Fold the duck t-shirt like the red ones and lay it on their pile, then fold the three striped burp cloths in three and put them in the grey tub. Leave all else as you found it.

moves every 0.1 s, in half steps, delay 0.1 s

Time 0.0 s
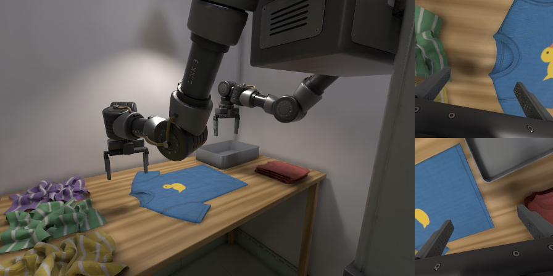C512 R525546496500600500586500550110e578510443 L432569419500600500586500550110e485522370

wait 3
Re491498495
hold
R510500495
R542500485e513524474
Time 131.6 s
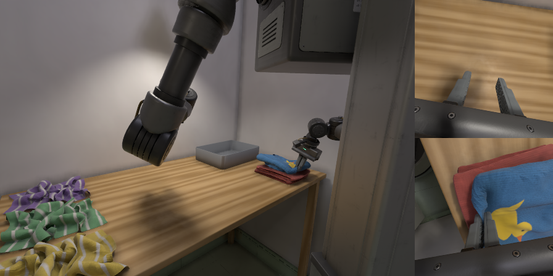C512 R608583478481595523441470575004e644530400 L459543452478591536586500551044e468524367

hold
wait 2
R503504494
R505508492
R505510492
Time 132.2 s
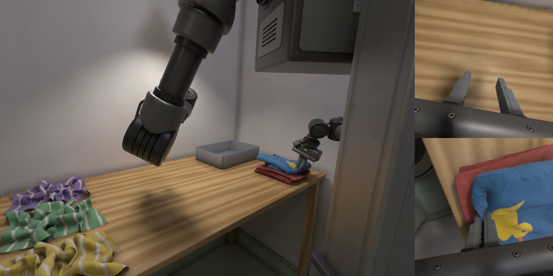C512 R608584477481596523441470575004e644530400 L459543452478591536586500551044e468524367

R505508494500500498510
R505504494
R505502494500500500524
R505500494
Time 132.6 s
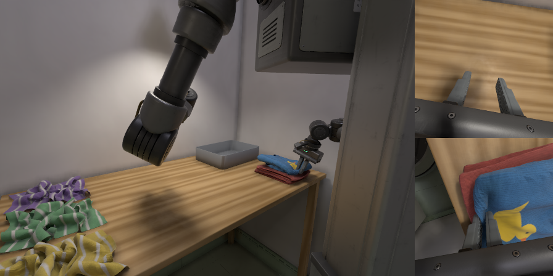C512 R609585476482596523441471575015e646530398 L459543452478591536586500551044e468524367

R505500494
R503500494
R502500496
hold
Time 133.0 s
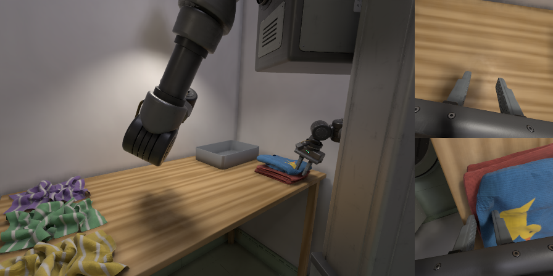C512 R610585475482596523441470575028e646530397 L459543452478591536586500551044e468524367

R502500498
R509496489498500498500
R514490481494500495503
R511476485494500495500e432504496
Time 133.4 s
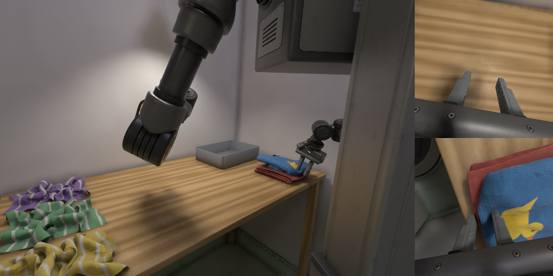C512 R612585473483596522441472575028e646531397 L459543452478591536586500551044e468524367

R505468492494502497500e400500499
R498480496496502498500e418498492
Re456500482
R500500498498500498500e478502476
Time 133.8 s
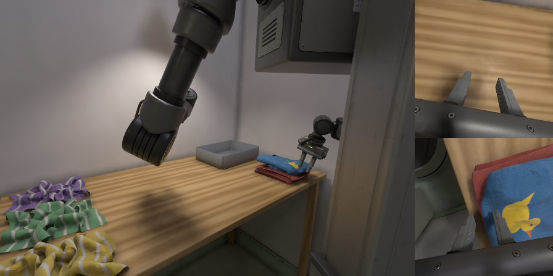C512 R612580472485597519441475577031e630531395 L458543452479591536586500551044e468524367

Re484502476
Re490504475
R500500500e492504475
Re496502478
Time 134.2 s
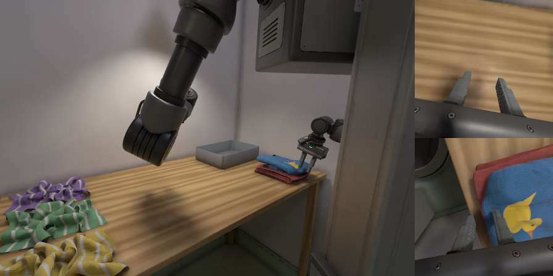C512 R613580472485597519441476577031e626531390 L459543452478591536586500551044e468524367

hold
R500494500500500500508e495502486
R498474502498502498500e483500492
R490458499496504498500e482498500
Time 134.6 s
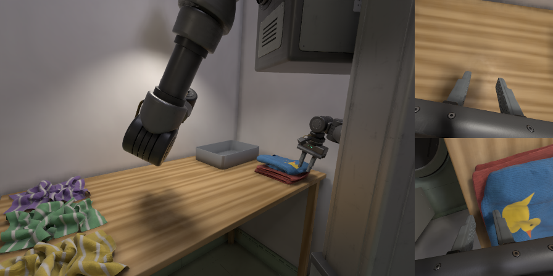C512 R612579472485597518441477577037e624532387 L459543452478591536586500551044e468524367

R490468501e492498501
Re504500498
R502498500500500500509
R496482502498502500500
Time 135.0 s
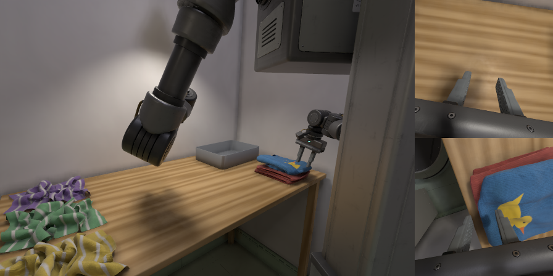C512 R611574472486598517442478578045e622531387 L458543452479591536586500551044e468524367

R486466505498502498508e501498512
R479460508498502498500e502498518
R477462510498504498509
R471464513498504500500
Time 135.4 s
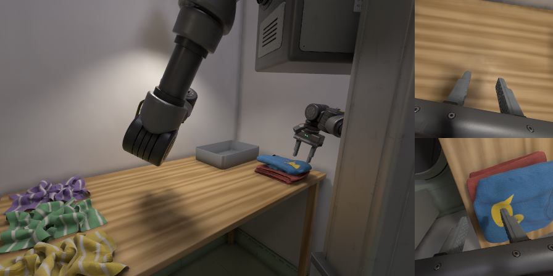C512 R608567473488598516443480579062e622531389 L459543452478591536586500551044e468524367

R468466517498502500509
R464468523498502500500
R460470524496502500509e498490540
R455472526498502500500
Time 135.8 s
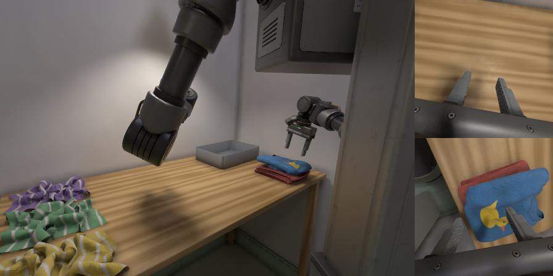C512 R600560477488598515444481581080e620530395 L459543452478591536586500551044e468524367

R453476528498502500505
R460482524498502500500e496486538
R468488519e503490530
R485494511500502500500
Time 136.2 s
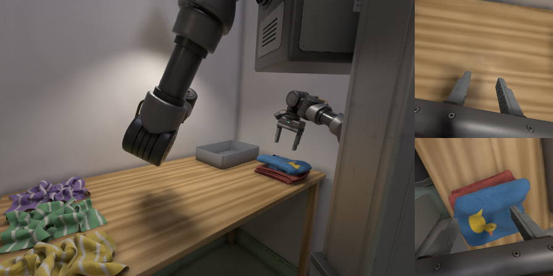C512 R592555482489598513446483582088e620527404 L459543452478591536586500551044e468524367

hold
R500500498
hold
hold
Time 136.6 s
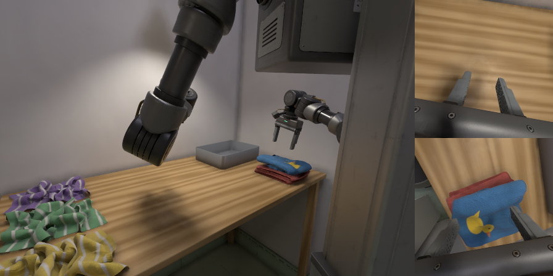C512 R590555483489598513446483583088e620526407 L459543452478591536586500551044e468524367

hold
R493500505502506502503
R485500511502514504507
R476500516503524508500
R470500519505530511504
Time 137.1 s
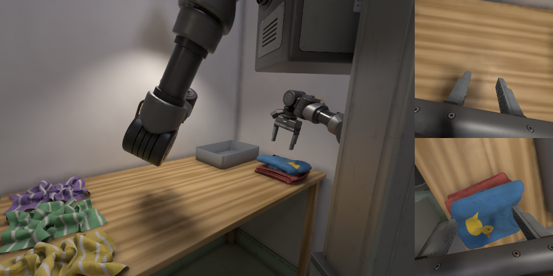C512 R588555484488598515451481585095e620526407 L459543452478591536586500551044e468524367

R466498519505534511500
R466500519505534511504
R468502519505534511500
R470502517505534511503
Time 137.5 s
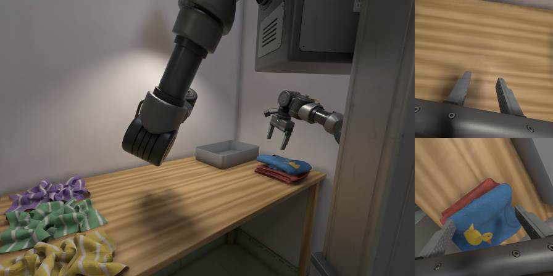C512 R581555488485597521474476593103e619525409 L459543452478591536586500551044e468524367

R470500515505534511500
R470500515507534511500
R473502512505532511500
R477502510505530511500
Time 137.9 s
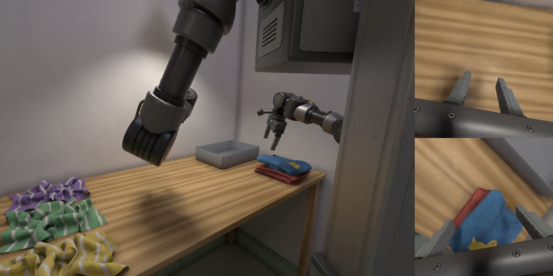C512 R575555492484594529500471596106e619524410 L459543452478591536586500551044e468524367

R483500506503520506500
hold
Re508502499
hold
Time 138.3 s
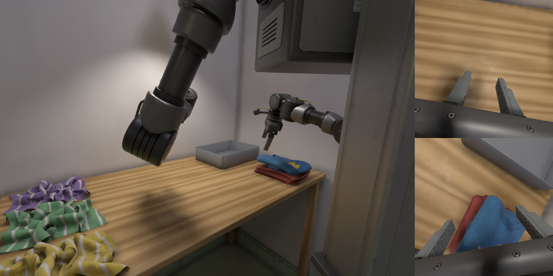C512 R571555493485593534516469594106e619524411 L459543452478591536586500551044e468524367

hold
Re503498506
hold
Re503494512
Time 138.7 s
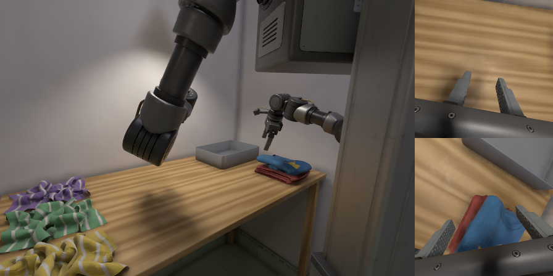C512 R571555493485593534516469594106e621524412 L459543452478591536586500551044e468524367

Re500492516
Re500490520
Re498490520
Re500490522
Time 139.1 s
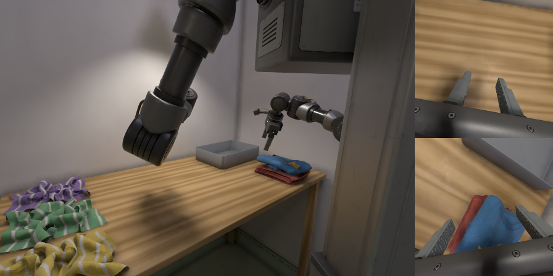C512 R572555493485593534516469594106e621522415 L459543452478591536586500551044e468524366

Re502488524
R498500500500506502504e508488525
R488500503501518506500
R480502504503528510500
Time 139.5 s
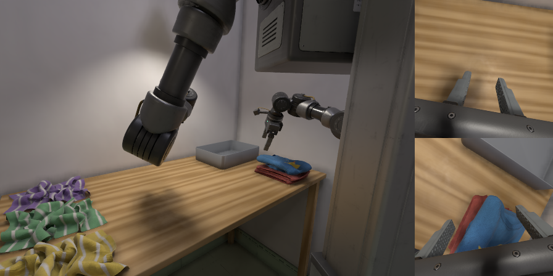C512 R571555493485593534518468593106e622520420 L459543452478591536586500551044e468524367

R478504502505532511500
R480504498503534510500
R480504496501534510500
R478504496499534512500
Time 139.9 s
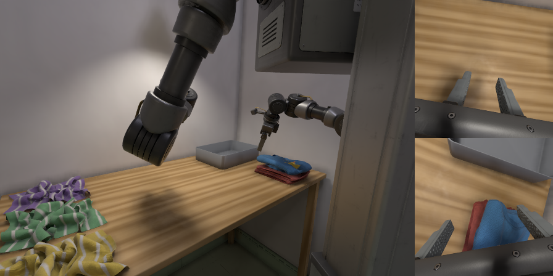C512 R567556494487591540541468586110e627520422 L459543452478591536586500551044e468524367

R478506496499534510500
R480508494499534510500
R480508494499534510500
R481508492499534512500
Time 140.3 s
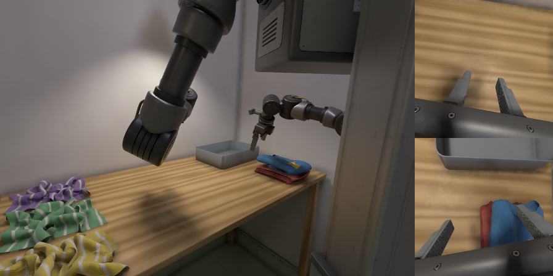C512 R562557493491590542563473572110e627519424 L459543452478591536586500551044e468524367

R479508492499534512500
R481510492497534510500
R481510492497534510500
R481510492499532510500
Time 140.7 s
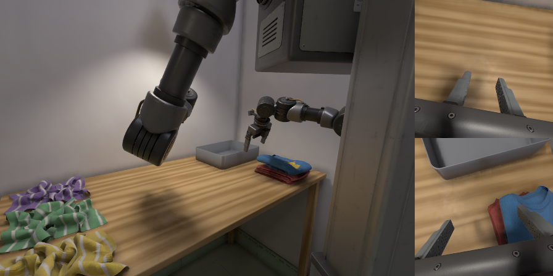C512 R558560491495590543582480553110e624518425 L459543452478591536586500551044e468524367

R483510492499532510500
R485510493499534510500
R487510493499534512500
R487510491499534512500
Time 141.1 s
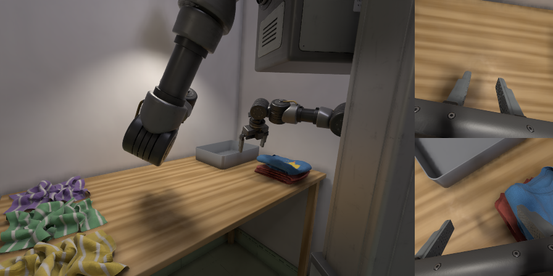C512 R554562490499590543594487531110e621517425 L459543452478591536586500551044e468524367

R489510491499534510500
R491508493499534508500
R491508493497534508500
R491508491497534506500
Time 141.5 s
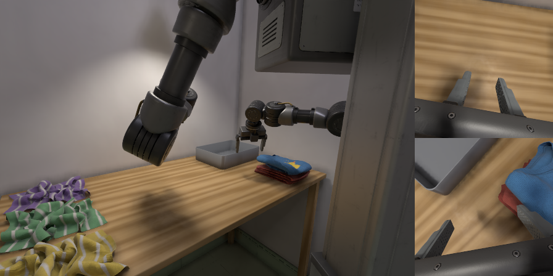C512 R552564488503591542600494506110e617516425 L459543452478591536586500551044e468524367

R493508491499534506500
R493506491499534508500
R495508491499534508500
R493508491499536506500
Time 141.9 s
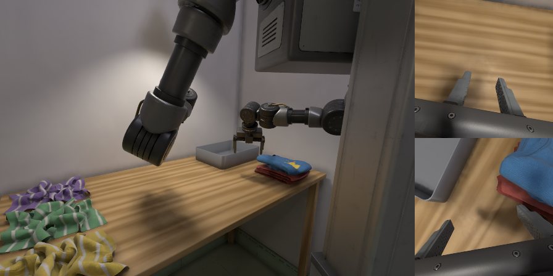C512 R550566487508592539598500480110e612515425 L459543452478591536586500551044e468524367

R493508491499536506500
R495506491497530506500
hold
R500500498500504502500
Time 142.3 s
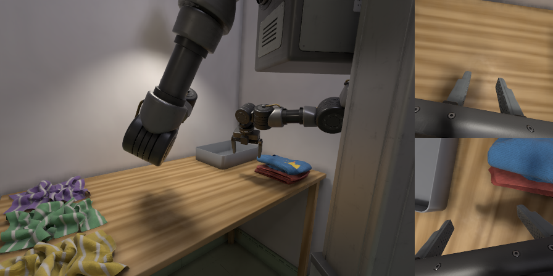C512 R549567485513592536590504456110e607513424 L459543452478591536586500551044e468524367

hold
hold
R512500501498504502493
R526500502496508504480
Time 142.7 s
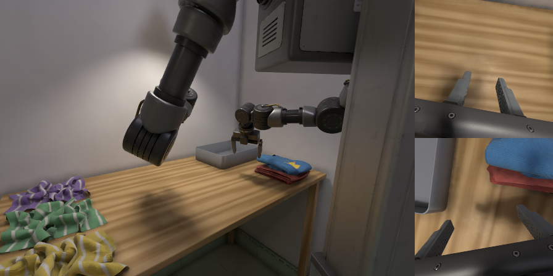C512 R549567484513593535589504455110e607513424 L459543452478591536586500551044e468524367

R542498504493514507500
R552498505491520509490
R556498507491522509500
R556500507491520509494
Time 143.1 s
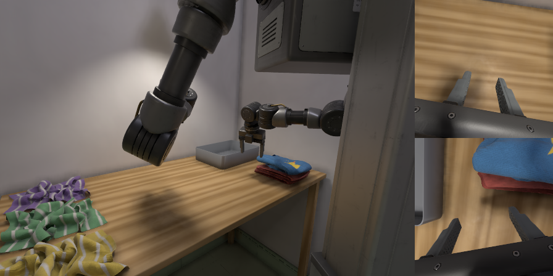C512 R556567485512595530584506446080e612516423 L459543452479591536586500551044e468524367

R551500511491518509500
R555502513491516507496
R558502520491512505500
R564504522491508505497
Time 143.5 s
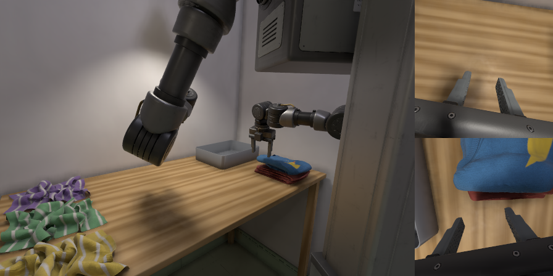C512 R568567487509597522575508434070e617519420 L459543452479591536586500551044e468524367

R562506522493506505500
R556508521494506503500
R543510516494506503500
R527512511496506504500
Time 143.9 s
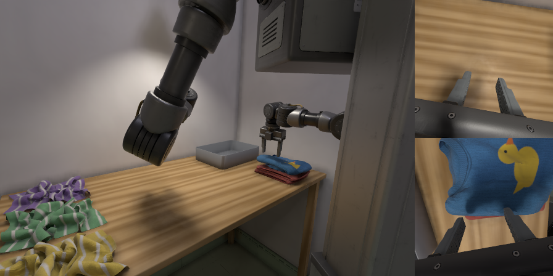C512 R581568492506599516571507430067e621520420 L459543452478591536586500551044e468524367

R514522505498504502500
R506534503
R504550502
R502558502500500500500e496500498
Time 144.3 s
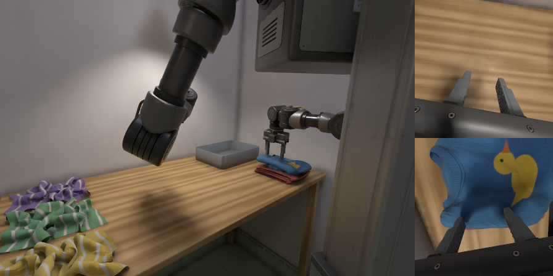C512 R585572494505599513569506428067e620520419 L459543452478591536586500551044e468524367

R502552500
R502540500500500500497
R500522500
hold
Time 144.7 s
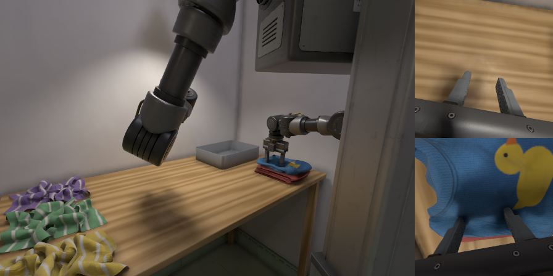C512 R586584494505599513569506428067e619520419 L459543452478591536586500551044e468524367

R500502500
hold
hold
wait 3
R498500498
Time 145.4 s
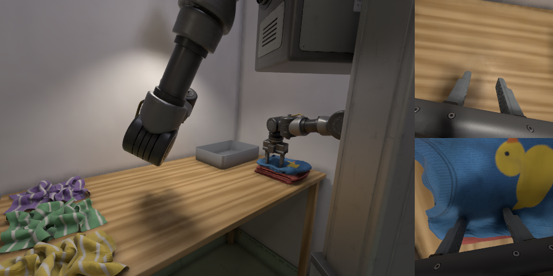C512 R585585494505599513569506428064e619520419 L459543452478591536586500551044e468524367

R496500496500498500500
R495502493500496500500
R493502493500494500500
R493502491500494500500
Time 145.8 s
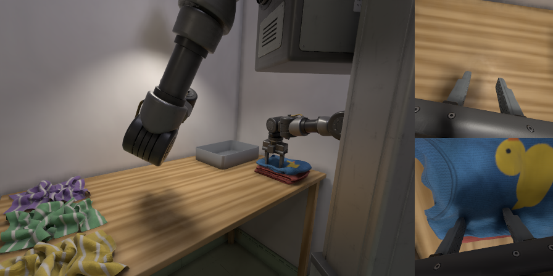C512 R585585493505599513570506429064e619520419 L459543452478591536586500551044e468524367

R491502491500494500500
R493502491500494500500
R493500491500494500500
R493500493
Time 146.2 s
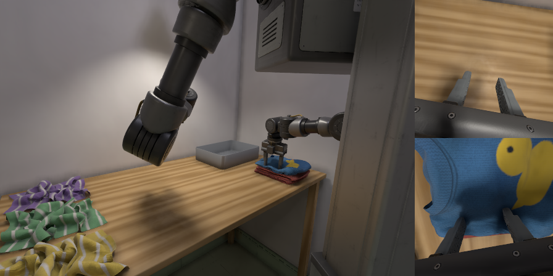C512 R583585491505599513574505432064e619521418 L459543452478591536586500551044e468524367

R494502495500498500500
R498506498
R500508498
R500506500
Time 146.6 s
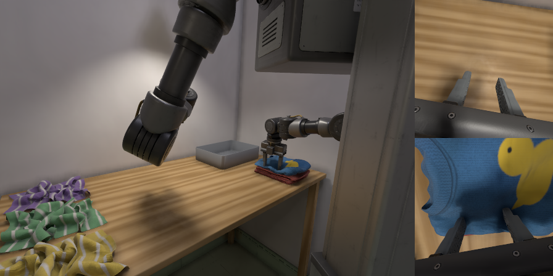C512 R582586490505599513575505434064e619521417 L459543452478591536586500551044e468524367

hold
R500502500
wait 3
R500484500
R498466500
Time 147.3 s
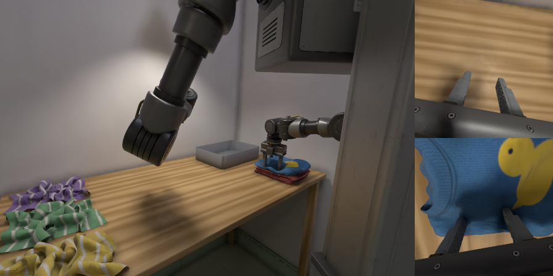C512 R582587490505599513575505434064e619521417 L459543452478591536586500551044e468524367

R498450500
R498442500500500500503
R496450502500498498500
R492466501502496496507
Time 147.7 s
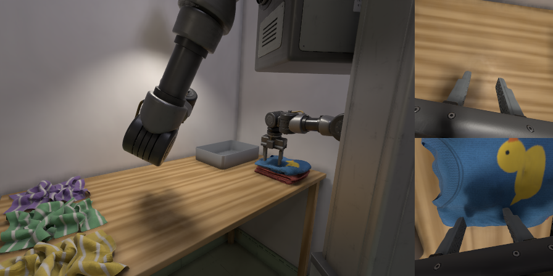C512 R582577490505599513575505434064e620521417 L459543452478591536586500551044e468524367

R480476496506496497500
R469482491508496497509
R455486484507494495500
R446486479507494495512
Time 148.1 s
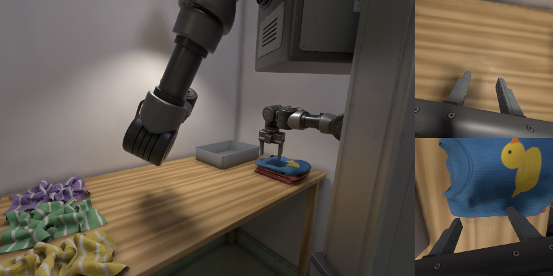C512 R578571490507598517577506436080e621521418 L459543452478591536586500551044e468524367

R434490474508494497500
R430492471508494497507
R438494474506496497500
R452498481504498498500
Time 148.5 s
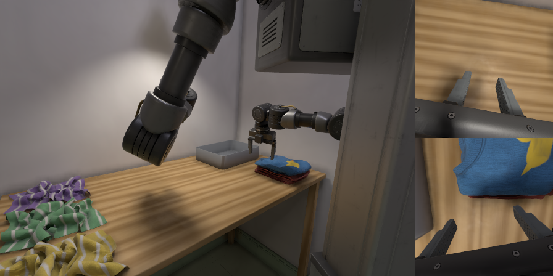C512 R564569484509597523580507440099e616519419 L459543452478591536586500551044e468524367

R475500490502498498500
hold
R500500500
hold
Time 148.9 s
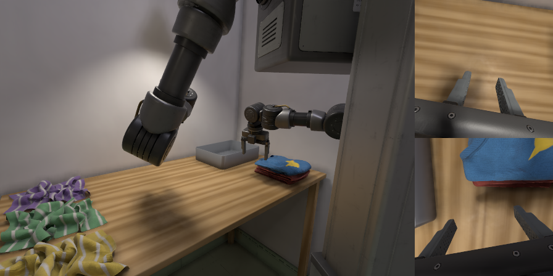C512 R558568482511596526581507441099e613518420 L459543452478591536586500551044e468524367

B500500501
B500500507
B500500519
B500500533
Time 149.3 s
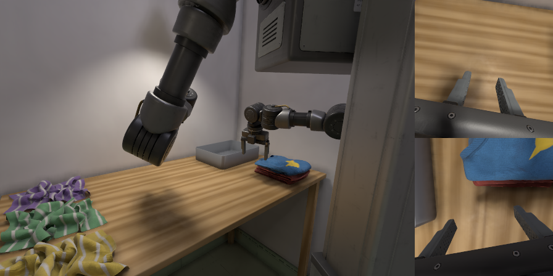C512 R557568482510596525581507441099e612518420 L458543451478591536586500551044e468524366

L498500498 B500500545
R496498497 L497500495 B500500555
B500500564
R498500500 B500500570
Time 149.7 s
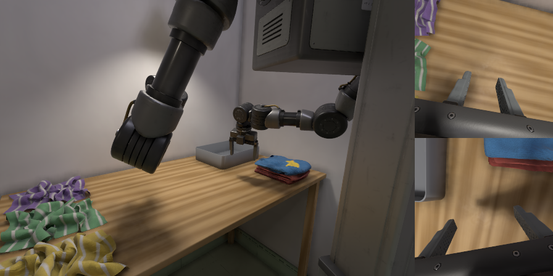C512 R540568478507596527588507453099e603518424 L446543435474591533579500562044e467524352

B500500573
B500500574
B500500572
B500500568
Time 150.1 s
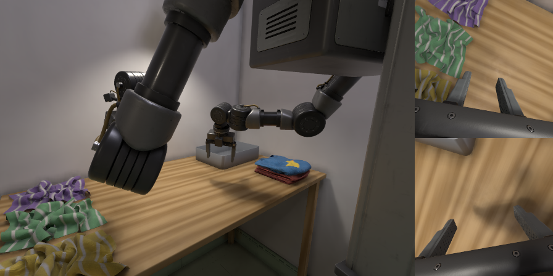C512 R513569467501596527596507473099e586518429 L431543404467591526563500578044e469524328

B500500562
B500500553
B500500542
B500500530
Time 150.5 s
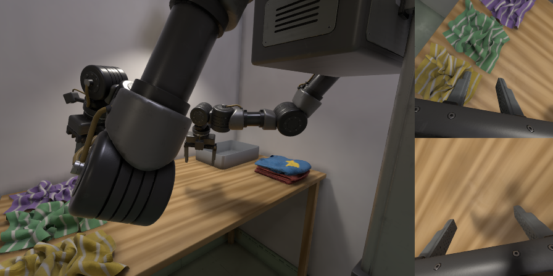C512 R492568453496596527599507492099e571518430 L423543376463591520547500588044e476524308

R503500502 B500500517
R505500504 L501500506 B503500505
B513500499
B528500499
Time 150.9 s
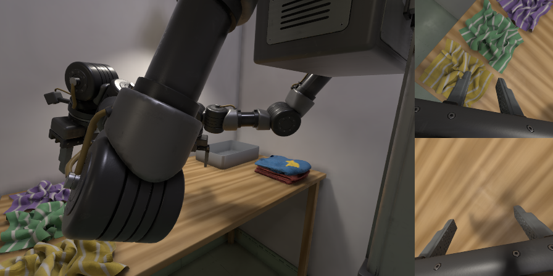C512 R486568448494596527600507498099e566518430 L422543367462591518542500591044e478524303

R495504506 B543500500
B552500500
B556500500
L499500502 B555500500
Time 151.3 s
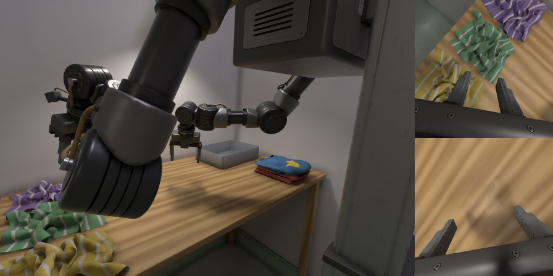C512 R478568459494596527600507498099e556518442 L414542378461591518542500591044e467524316

B549500500
B538500500
B523500500
hold
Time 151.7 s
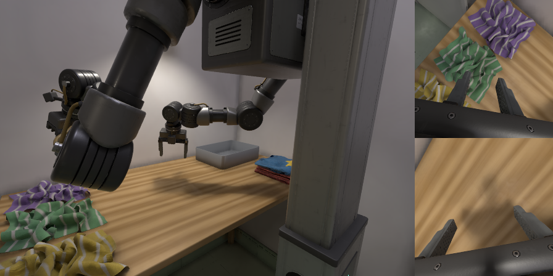C512 R461569479494596527600507498099e542518459 L397543398462591517542500591044e453524332

hold
hold
hold
hold
